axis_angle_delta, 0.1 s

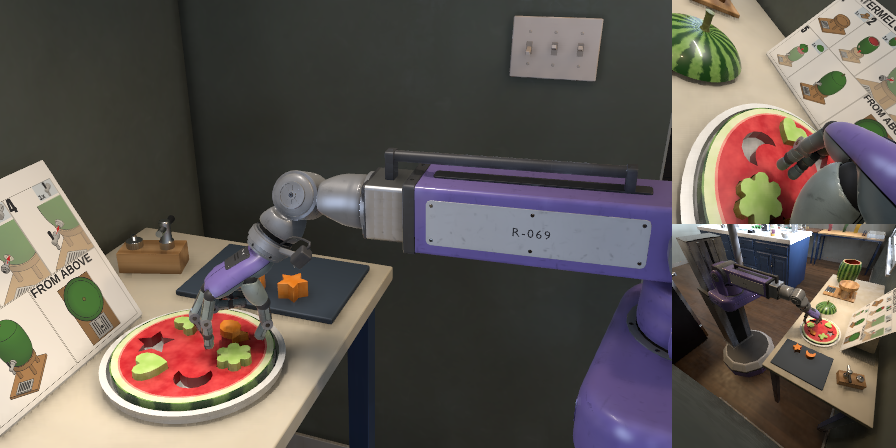R 629 186 65, -1 2 -100, 74 67 0, 58, tips 15 11 122, 24 84 123, 7 84 123, -8 32 78, -18 32 70. Base. Camera 40 841 638, 48 -77 -42, -85 -52 -2

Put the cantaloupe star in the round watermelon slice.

position: 0.9 -3.9 1.5; rotation: -0.04 0.02 -1.00 1.5; gripper: 4.6; thumb: 0.0 0.6 0.0; index: 0.0 -0.7 0.0; middle: 0.0 -0.5 0.0; ring: 0.0 0.0 0.0; little: 0.0 0.0 0.1
base: 0.0 0.0 0.0
